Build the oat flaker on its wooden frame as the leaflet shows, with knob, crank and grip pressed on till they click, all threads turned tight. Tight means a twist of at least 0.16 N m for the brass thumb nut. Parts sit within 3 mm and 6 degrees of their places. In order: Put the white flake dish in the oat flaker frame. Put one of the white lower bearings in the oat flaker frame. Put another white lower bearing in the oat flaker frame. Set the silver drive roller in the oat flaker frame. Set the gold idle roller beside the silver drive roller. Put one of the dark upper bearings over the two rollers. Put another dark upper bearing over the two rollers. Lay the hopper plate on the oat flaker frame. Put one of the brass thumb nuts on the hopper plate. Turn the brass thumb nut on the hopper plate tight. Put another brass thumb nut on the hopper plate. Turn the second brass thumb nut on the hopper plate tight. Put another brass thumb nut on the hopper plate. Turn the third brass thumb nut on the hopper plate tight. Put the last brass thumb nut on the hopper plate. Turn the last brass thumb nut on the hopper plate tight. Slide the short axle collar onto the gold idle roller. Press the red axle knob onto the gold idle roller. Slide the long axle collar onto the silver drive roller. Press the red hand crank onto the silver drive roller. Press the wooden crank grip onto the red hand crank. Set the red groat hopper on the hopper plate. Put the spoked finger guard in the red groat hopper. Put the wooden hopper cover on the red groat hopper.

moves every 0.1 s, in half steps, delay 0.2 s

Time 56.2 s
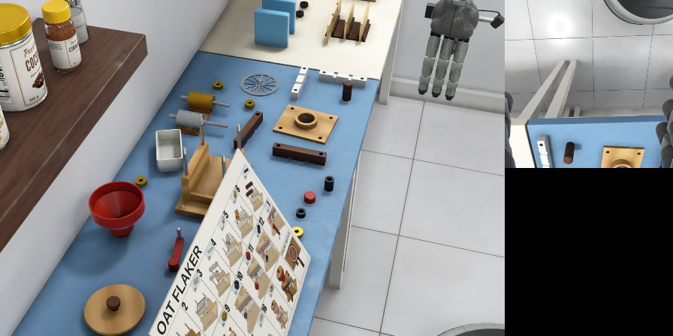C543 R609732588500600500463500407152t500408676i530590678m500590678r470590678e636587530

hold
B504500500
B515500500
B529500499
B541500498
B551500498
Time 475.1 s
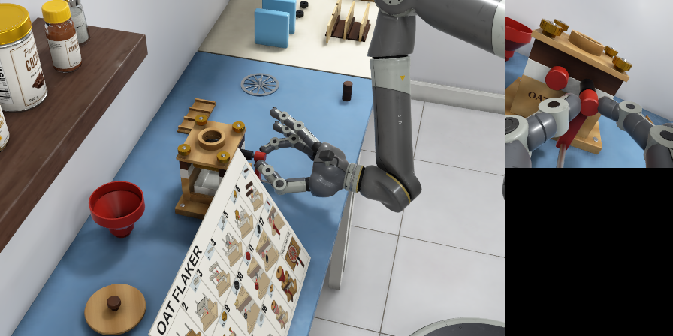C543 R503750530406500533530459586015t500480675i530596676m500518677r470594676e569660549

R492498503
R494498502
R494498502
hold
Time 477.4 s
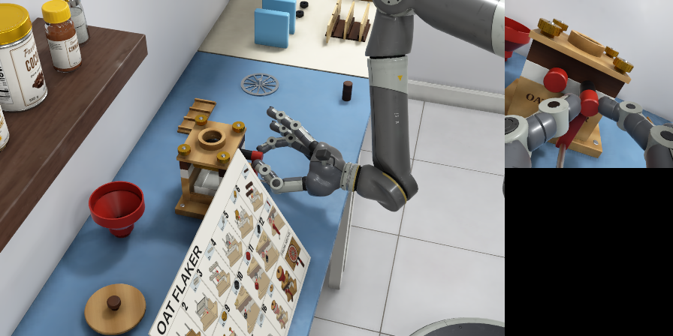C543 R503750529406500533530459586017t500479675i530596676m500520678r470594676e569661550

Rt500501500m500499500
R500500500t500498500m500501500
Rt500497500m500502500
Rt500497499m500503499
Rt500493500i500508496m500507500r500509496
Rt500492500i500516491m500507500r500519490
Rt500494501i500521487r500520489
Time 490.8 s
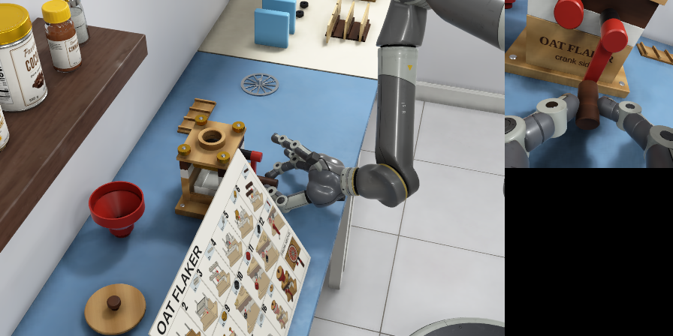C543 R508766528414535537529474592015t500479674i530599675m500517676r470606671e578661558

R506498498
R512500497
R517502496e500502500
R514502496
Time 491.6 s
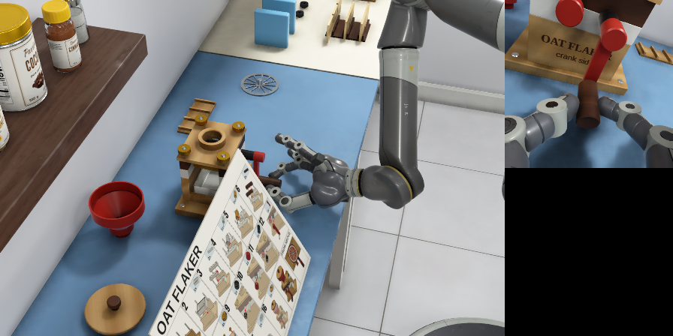C543 R510766527414534537530474592016t500479675i530599675m500517677r470606671e578662558

R494500502
R490500504
hold
hold
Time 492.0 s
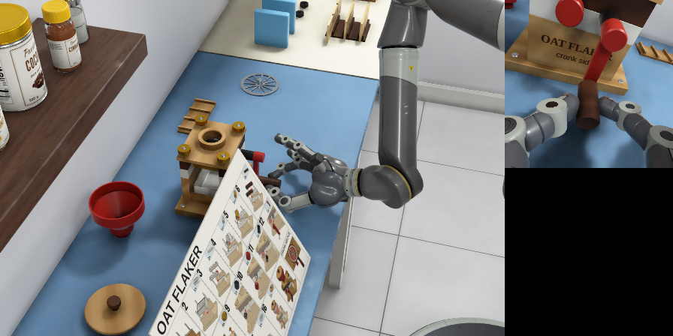C543 R509766527414534537529474592015t500479675i530599675m500517677r470606671e578662558

hold
Rt500512496m500482493r500501499
Rt500501500m500499500r500501500
Rt500498500m500501500r500501500
Rt500497500m500502500
Rt500496500m500503500
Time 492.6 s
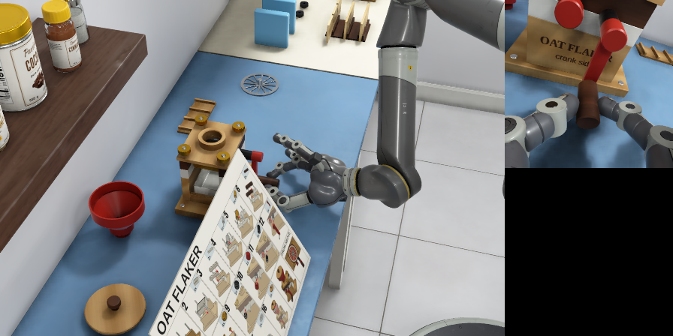C543 R509766527414534537529474592018t500478675i530599675m500519677r470605672e578661558

Rt500494500i500507496m500507500r500505497
Rt500494500i500514491m500507500r500508495
Rt500496501i500514491r500513490
Ri500514490m500503501r500511491
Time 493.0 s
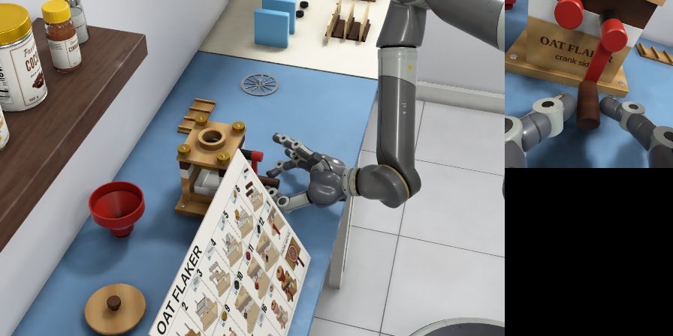C543 R508766528414534537529474592028t500473675i530603673m500524677r470608670e578661558

Ri500513490r500509493
Ri500510492r500509492
Ri500506495r500509492
Rr500505496
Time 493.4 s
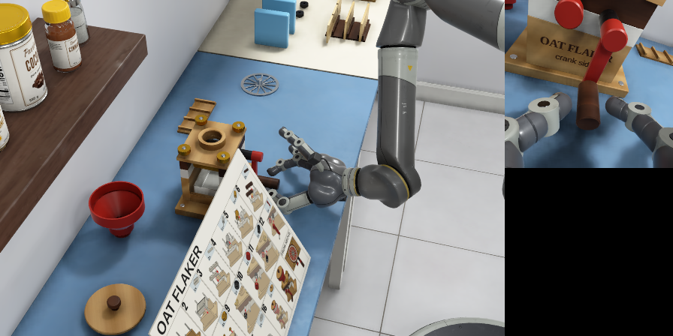C543 R508766528414534537529474592035t500470676i530621661m500528678r470618663e578661558

Ri500501499
Rr500504496
R508492497t500492500m500508500r500502498
R523476492503498498500t500483500m500516500
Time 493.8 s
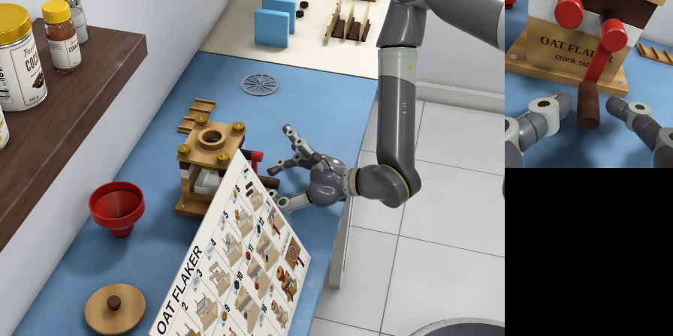C543 R508766528414534537529474592036t500470676i530624658m500528678r470623659e578661558

R527460487516490488500t500476500i500502498m500523500
R521452482533478474500t500473500m500526500
R503442472544470465500t500473500m500527500e478378440
R480432461547466463500t500475499m500523499e495374444
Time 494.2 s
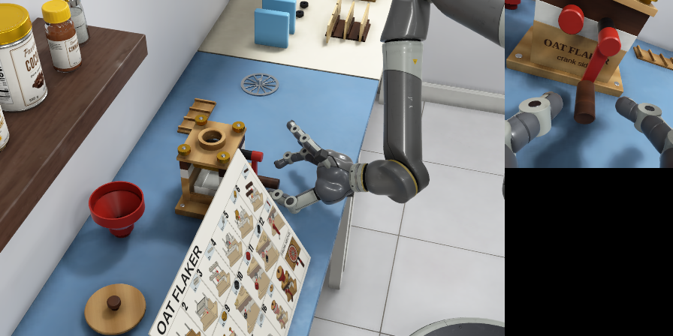C543 R513760526414537535522465591071t500452676i530623659m500547679r470624657e577649555

R460430457546466464500t500483499m500514499e510380449
R448434460541466467500e512380433
R439436461537464469500e512378411
R428436465536460470500
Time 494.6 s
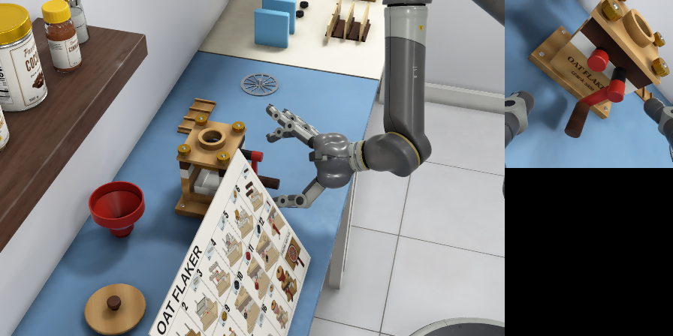C543 R506744516418550528482432571124t500425676i530623659m500573678r470624657e577623542

R420440471534458471500t500499500
R414444477532456472500
R412446478530454473500
R411450479528450473500
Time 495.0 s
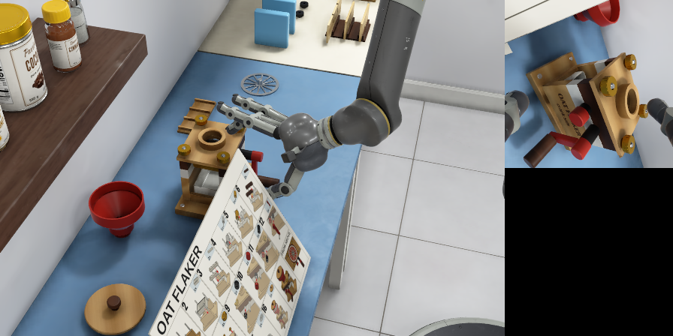C543 R491733510421559519453423544126t500424676i530623659m500573678r470624657e581602522

R410456482526448474500
R409466484528444477500
R408476483532440480500
R413492482536436482500
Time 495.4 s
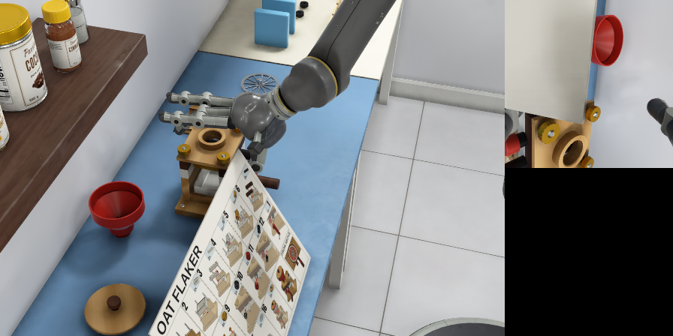C543 R471723505429571504429429503126t500424676i530623659m500573678r470624657e580597509

R417506485539436487500
R424520489541438490500
R431528492541438493500
R437536495540436496500
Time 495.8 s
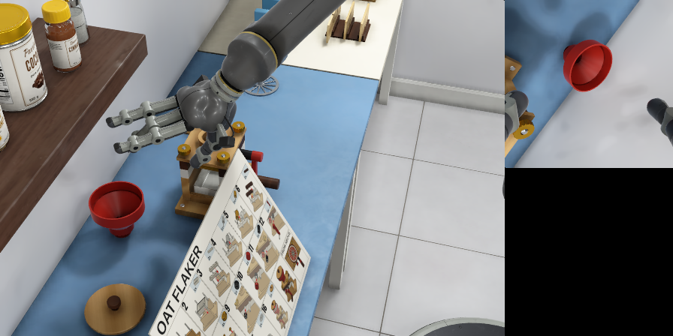C543 R452722501440580494433446449126t500424676i530623659m500573678r470624657e569606504

R443542503541436497500
R449548506540438500500
R454554503538438500500
R462558503535436499500
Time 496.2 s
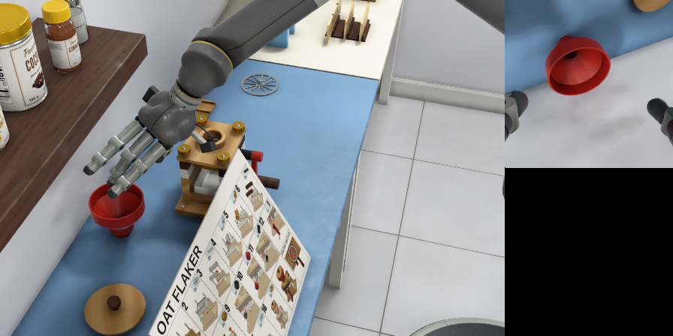C543 R438730501447584492467471410126t500424676i530623659m500573678r470624657e559623507

R467556504532440498500e469582511
R479546504522452498500e479566504
R489530498513468499500e484546505
R494514499506484501500e493522504
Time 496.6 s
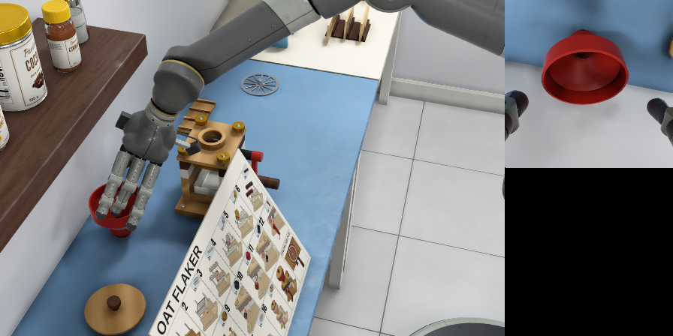C543 R431743502453588491512496401126t500424676i530623659m500573678r470624657e552640510

Re498506501
hold
hold
hold
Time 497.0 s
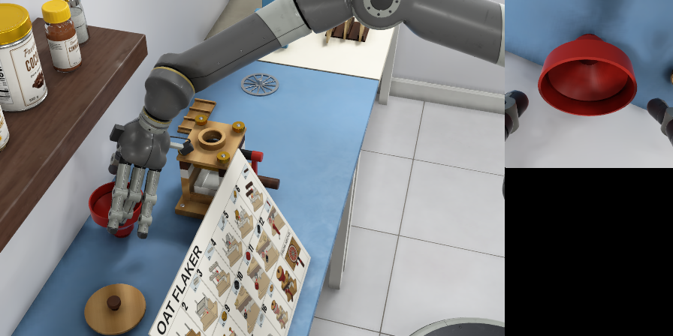C543 R430746502454588489523500403126t500424676i530623659m500573678r470624657e551643510

R501502502
R498514501
R494524502
R494526502
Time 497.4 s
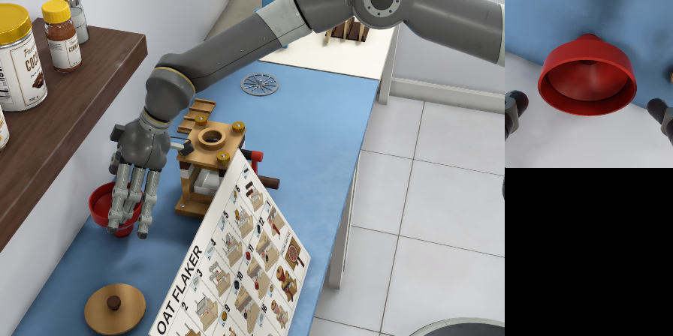C543 R429748502454588489523500403126t500424676i530623659m500573678r470624657e551644510

R496522500
R497518499
R497514499
R497510499
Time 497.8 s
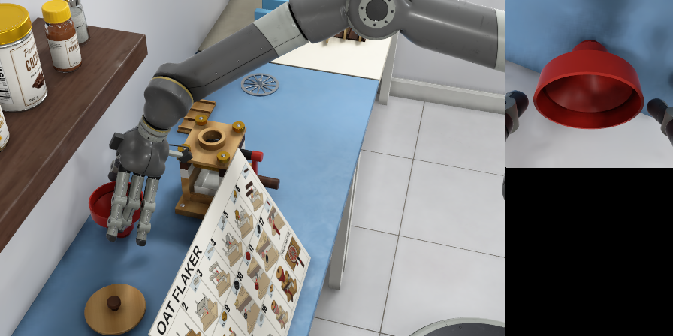C543 R428752502454588489523500403126t500424676i530623659m500573678r470624657e549649510

hold
hold
hold
hold
Rt500505500i500502498m500496500
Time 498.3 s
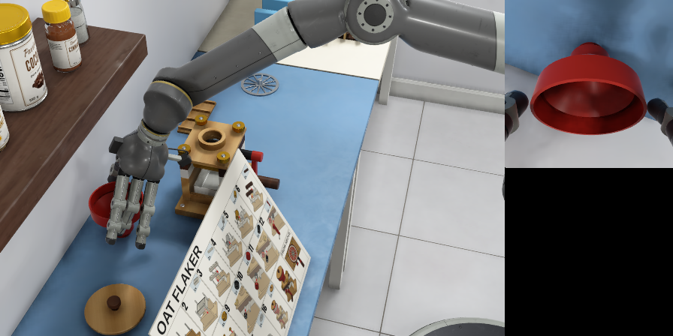C543 R428753502454588489523500403126t500424676i530623659m500573678r470624657e549650510

Rt500506500m500495500
Rm500495500
Rm500495500
Rt500502500m500495500
Rt500502500m500494500
Rt500503500m500494500
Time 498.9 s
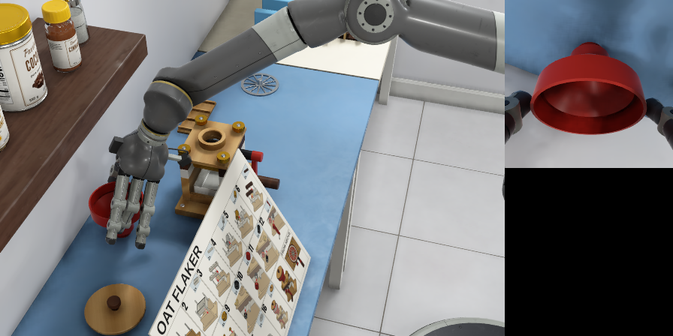C543 R428753502454588489523500403113t500429676i530622660m500566678r470624657e549650510

Rt500504500m500494500
Rt500504500m500500501
Rt500505501i500502498m500489501r500498502
Rt500512501i500498502m500477500r500493506
Rt500518501i500494505m500467498
